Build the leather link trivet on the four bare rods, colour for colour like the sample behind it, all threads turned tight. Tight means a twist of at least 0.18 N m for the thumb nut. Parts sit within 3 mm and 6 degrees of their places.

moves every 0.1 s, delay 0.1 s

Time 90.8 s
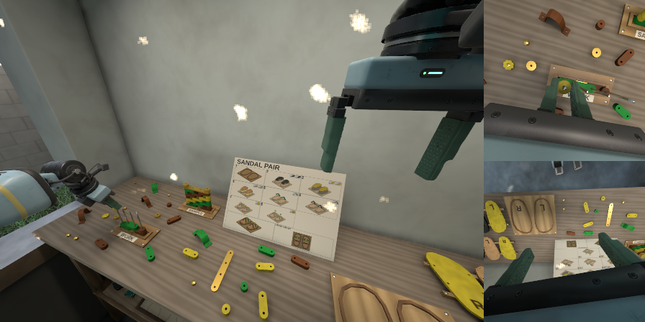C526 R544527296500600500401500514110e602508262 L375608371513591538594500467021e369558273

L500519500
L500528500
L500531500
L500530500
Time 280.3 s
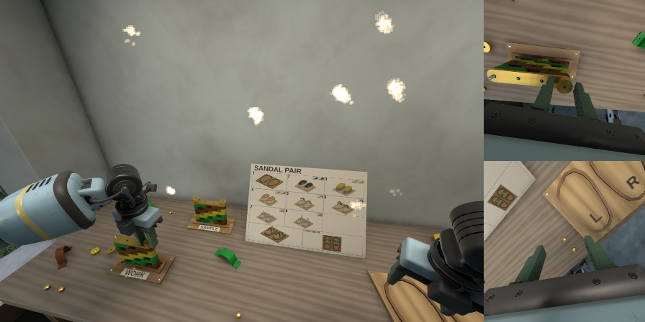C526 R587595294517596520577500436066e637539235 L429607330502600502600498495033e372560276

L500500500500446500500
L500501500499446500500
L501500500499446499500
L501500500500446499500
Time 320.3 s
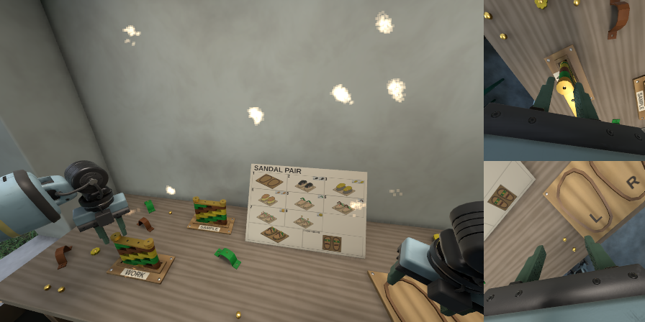C526 R587595294517596520577500436066e637539235 L401606335501600501557499582033e365558266

L500500500500444500500e500498500
L500500500500444500500
L500499500500445500500
L500500500500445500500
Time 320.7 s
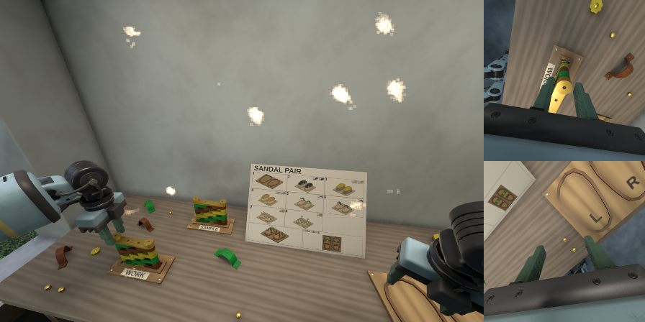C526 R587595294517596520577500436066e637539235 L401607335501600501478499598033e365559266

L500500500500449500500
L500500500499468500500
L500500500
L500500500500498500500
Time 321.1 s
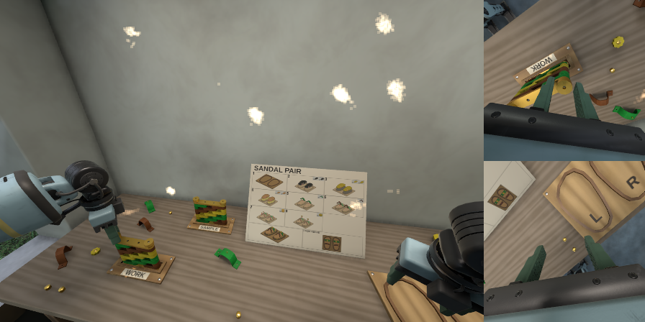C526 R587595294517596520577500436066e637539235 L401606335501600501435500576033e365559267

hold
hold
L500500500500523500467
L500500500500546500500e500496501
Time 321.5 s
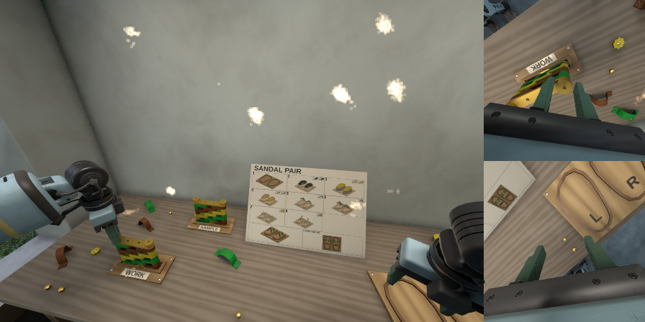C526 R587595294517596520577500436066e637539235 L401606335501600501445500583028e365559266

L500500500500555500500
L500500500500555500500
L500500500500555500500
L500500500500555500500
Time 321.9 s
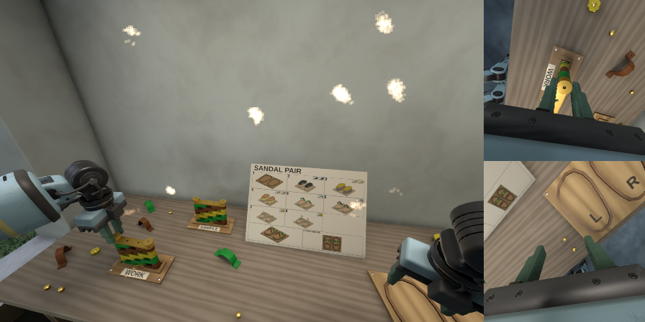C526 R587595294517596520577500436066e637539235 L401606335500600501523499597023e365558266

L500500500500555500500
L500500500500555500500
L500500500500555500500
L500500500500555500500e499496499
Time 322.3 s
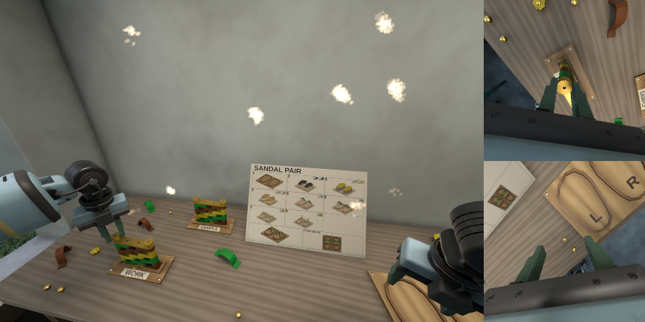C526 R587595294517596520577500436066e637539235 L401606335500600501587499549023e365559266

L500500500500555500500
L500500500500555500500
L500500500500556500500
L500500500500555500500
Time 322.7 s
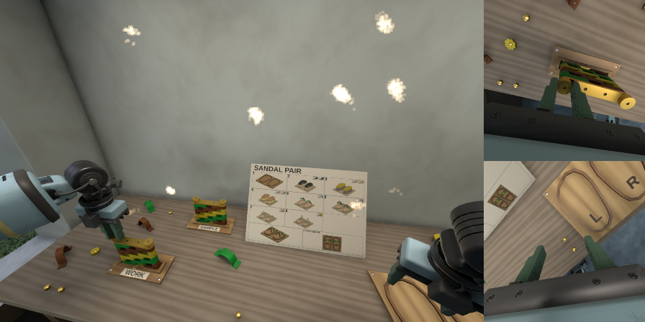C526 R587595294517596520577500436066e637539235 L401606335500600501598500480023e364558266

L500500500500555500500
L500500500500555500500
L500500500500555500500
L500500500500555500500e500497500
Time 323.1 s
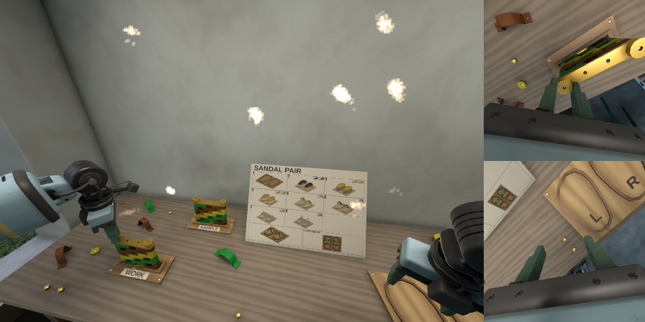C526 R587595294517596520577500436066e637539235 L401606335501600502543501410023e364558266

L500500500499555500500
L500500500499555500500
L500500500500555500500
L500500500500556500500
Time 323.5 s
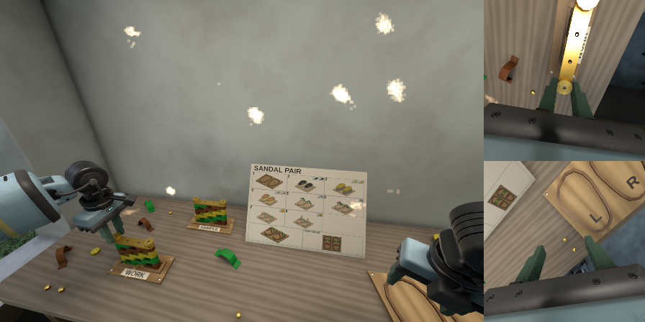C526 R587595294517596520577500436066e637539235 L401607335501600501473501404023e364558266

L500500500500555500500
L500500500500555500500
L500500500500555500500e499497499
L500500500500555500500
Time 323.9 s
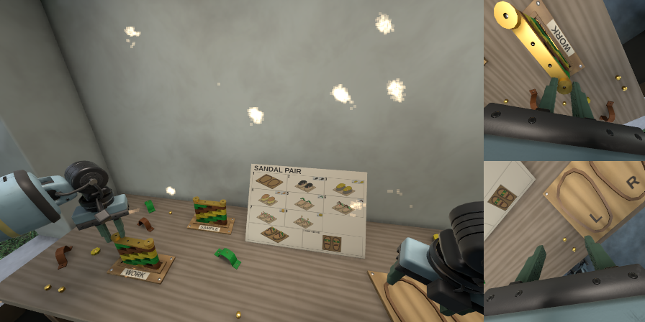C526 R587595294517596520577500436066e637539235 L401606335501600501407501464023e364558266

L500500500500555500500
L500500500500551500500
L500500500500533500500
hold
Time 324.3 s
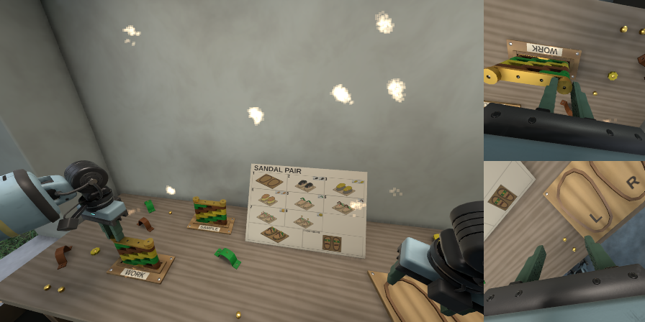C526 R587595294517596520577500436066e637539235 L401606335501600501405500531023e364557266

hold
hold
L500500500500478500510
L500500500500456500500
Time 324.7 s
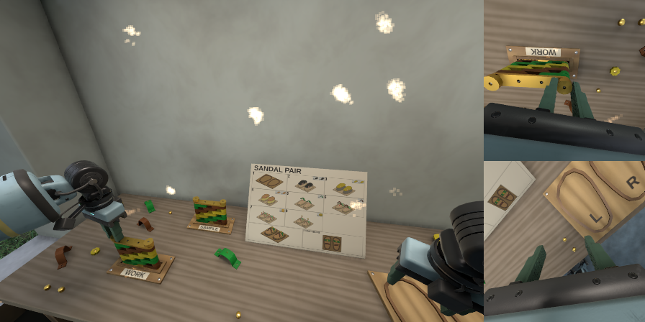C526 R587595294517596520577500436066e637539235 L401606335501600501404501529023e364558266

L500500500500447500500
L500501500500447500500e500498500
L500501500500447500500
L500500500500446500500
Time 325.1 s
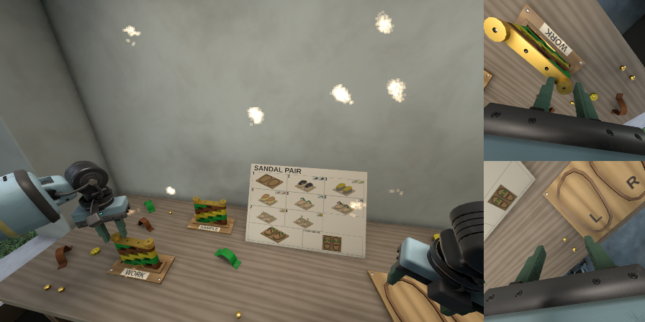C526 R587595294517596520577500436066e637539235 L401607335501600501416501445033e364558266

L500500500500446500500
L500500500500447500500
L500500500500447500500
L500500500500446500500e499498499
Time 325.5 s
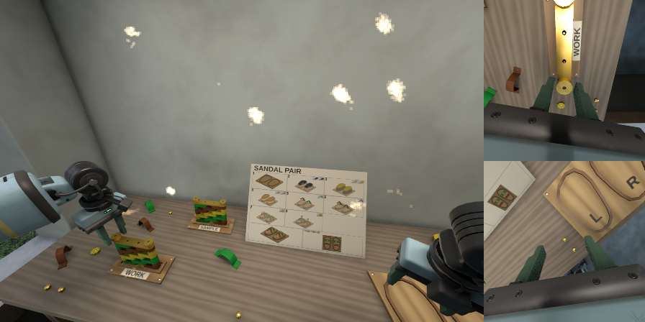C526 R587595294517596520577500436066e637539235 L401607335501600501481501402033e364558266

L500500500500446500500
L500499500500447500500
L500499500500447500500
L500500500500447500500
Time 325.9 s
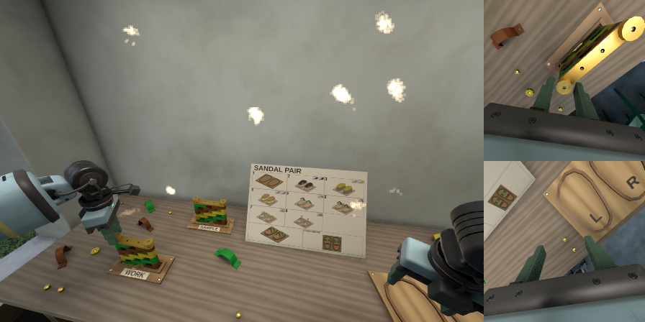C526 R587595294517596520577500436066e637539235 L401606335501600501557501418033e364558266

L500501500500447500500
L500500500500446500500
L500500500500447500500e500497500
L500500500500447500500
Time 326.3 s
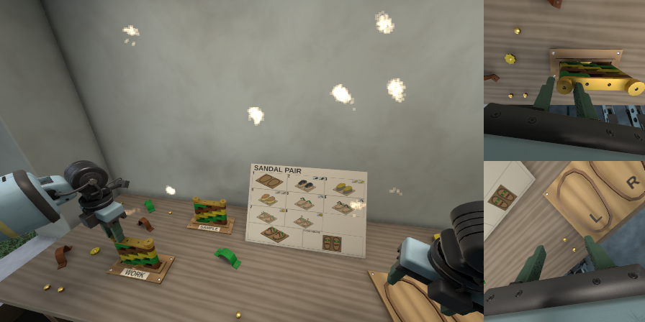C526 R587595294517596520577500436066e637539235 L402607335501600501599500483033e364558266

L500500500500446500500
L500501500500447500500
L500500500500447500500
L500499500500447500500
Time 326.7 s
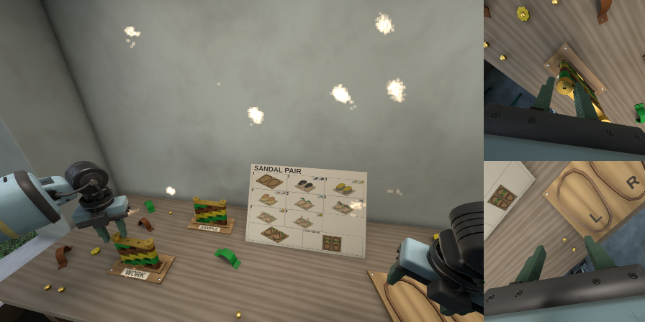C526 R587595294517596520577500436066e637539235 L401607335501600501586499551033e364558266

L500500500500447500500
L500500500500447500500e500497501
L500500500499447500500
L500500500500446500500
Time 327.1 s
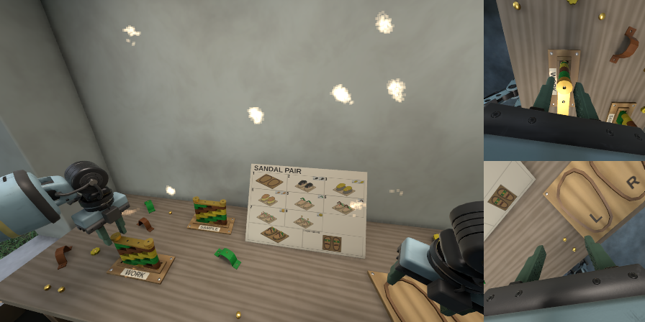C526 R587595294517596520577500436066e637539235 L401606335501600501515499599033e364558266

L500500500500446500500
L500500500500450500500
L500500500500469500500
hold
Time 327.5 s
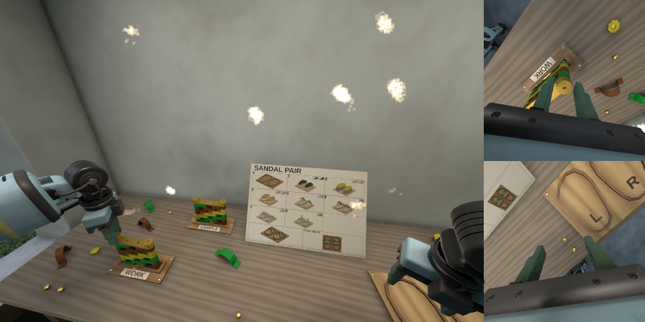C526 R587595294517596520577500436066e637539234 L401606335501600501450499587033e364558266

L500500500500498500500
hold
hold
L500500500500523500467
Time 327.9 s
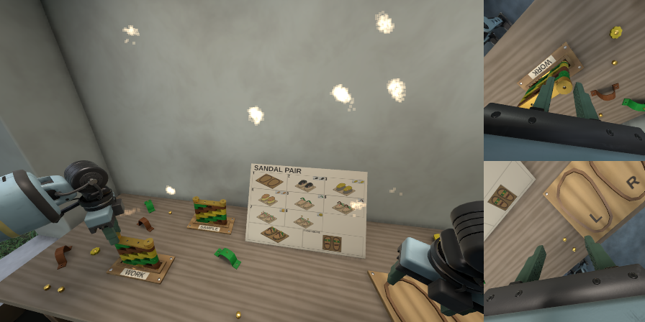C526 R587595294517596520577500436066e637539234 L401606335501600501449499586033e364558266

L500500500500545500500
L500500500500553500500
L500500500500553500500e500497500
L500500500500554500500
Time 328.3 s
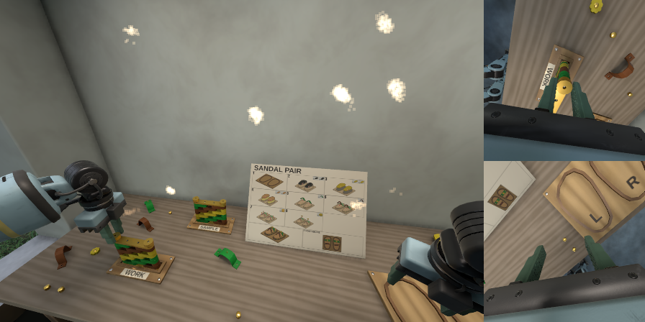C526 R587595294517596520577500436066e637539235 L402606335501600501518499598024e364558266

L500500500500554500500
L500500500500553500500
L500500500500553500500
L500500500500553500500
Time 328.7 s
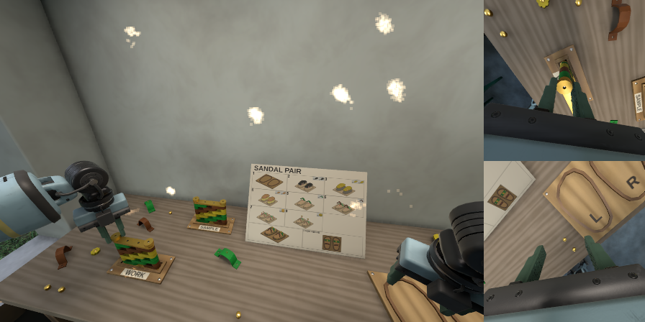C526 R587595294517596520577500436066e637539235 L401607335501600501583499556024e365558266

L500500500500553500500
L500500500500554500500e499497499
L500500500500554500500
L500500500500553500500
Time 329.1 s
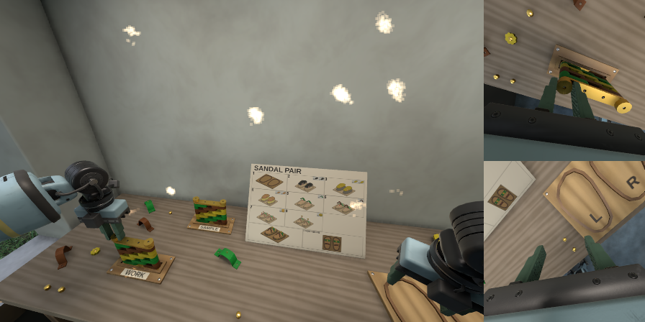C526 R587595294517596520577500436066e637539235 L401606335501600501598500480024e364558266

L500500500500553500500
L500500500500554500500
L500500500500554500500
L500500500500553500500
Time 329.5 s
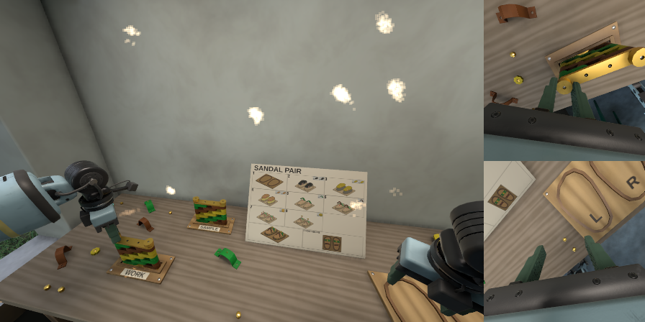C526 R587595294517596520577500436066e637539235 L401606335500600501554501416024e364558266

L500500500500553500500e500497500
L500500500500553500500
L500500500500554500500
L500500500500553500500
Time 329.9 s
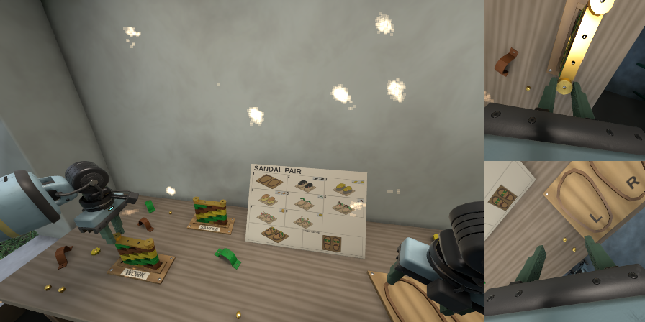C526 R587595294517596520577500436066e637539235 L401607335500600501477501403024e364558266

L500500500500554500500
L500500500500554500500
L500500500500551500500
L500500500500539500500
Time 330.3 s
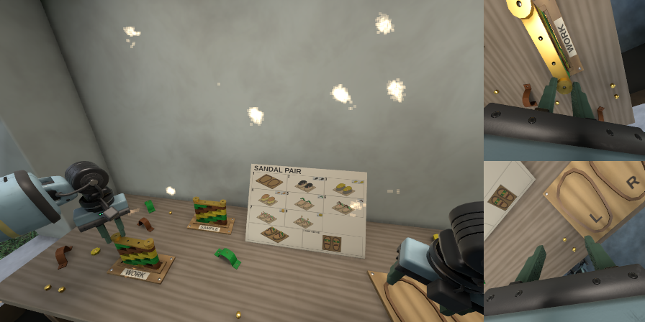C526 R587595294517596520577500436066e637539235 L401607335500600501415501447024e364558266

L500500500500488500500
hold
hold
hold
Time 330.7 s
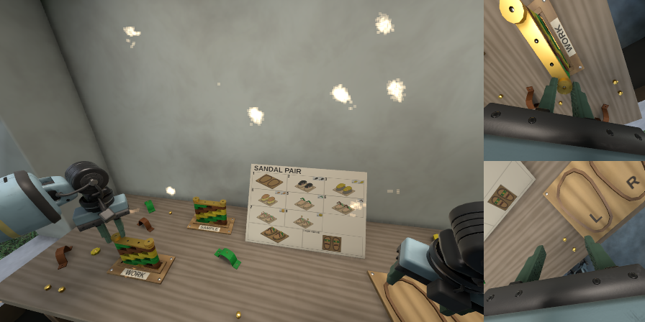C526 R587595294517596520577500436066e637539235 L401607335500600501421501438023e365559266

hold
L500500500500504500500
L500500500500509500500
L500500500500513500500
L500500500500513500500
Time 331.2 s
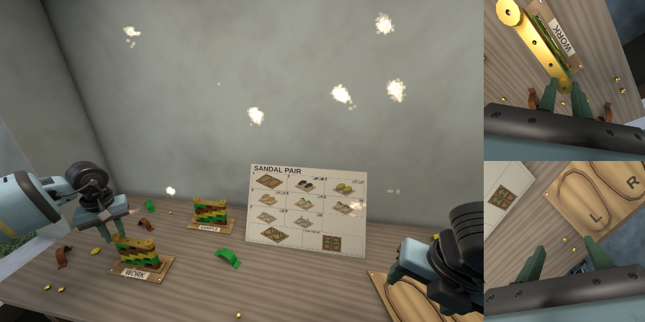C526 R587595294517596520577500436066e637539235 L401607335500600501415501447023e364559266

L500500500500508500500
hold
hold
L500500500500502500537
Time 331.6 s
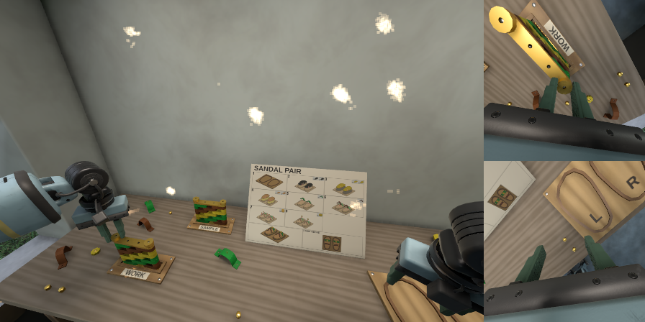C526 R587595294517596520577500436066e637539235 L401607335500600501412501452023e364559266

hold
hold
L500500500500500500500
hold
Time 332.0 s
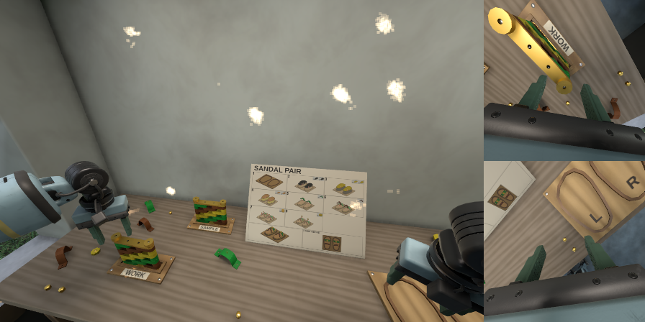C526 R587595294517596520577500436066e637539235 L401607335500600501412501453060e365559266

hold
L500498500
L500490500
L500480499
L500469497
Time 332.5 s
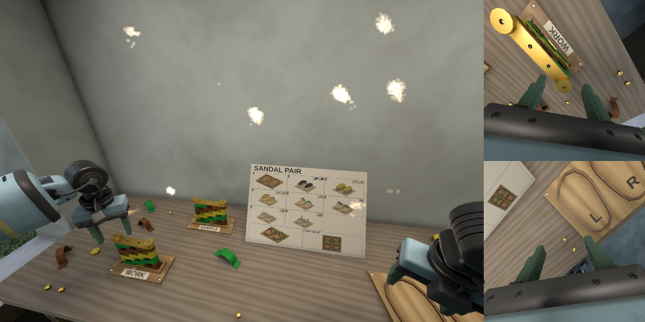C526 R587595294517596520577500436066e637539235 L401604335500600501412501453060e365558266

L501462491
L502468473
L503478455
L503486450
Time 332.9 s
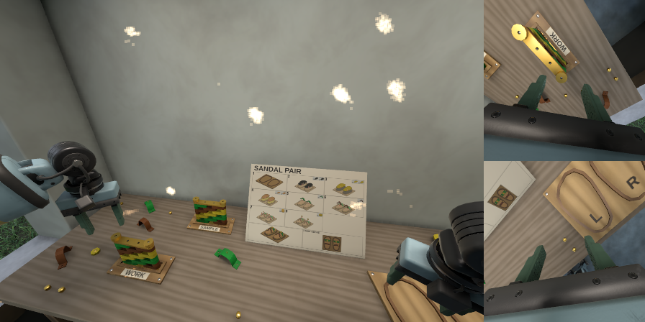C526 R587595294517596520577500436066e637539234 L402590326500600502412501453060e361554260

L503489454
L503492462
L502494469
L502495477
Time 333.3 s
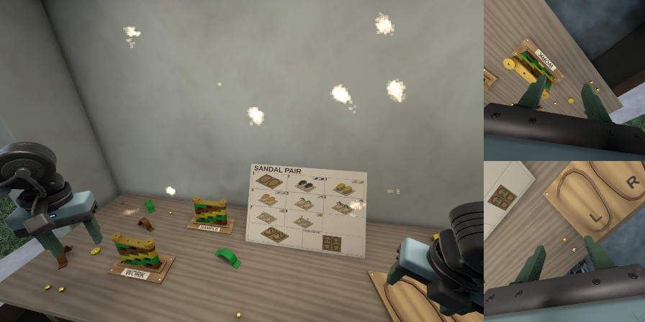C526 R587595294517596520577500436066e637539235 L404586310500600502412501453060e357552251

L501496483
hold
L500500497
hold
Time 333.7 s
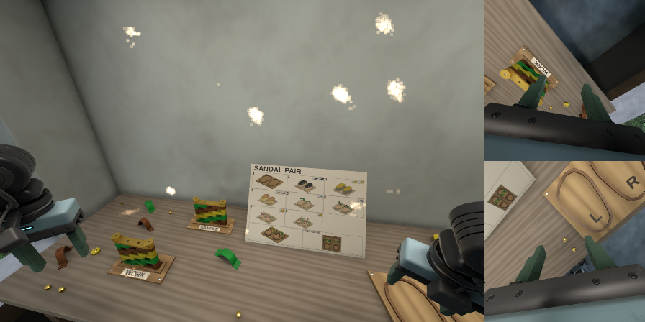C526 R587595294517596520577500436066e637539235 L404584303500600502412501453060e355550245

hold
hold
hold
hold
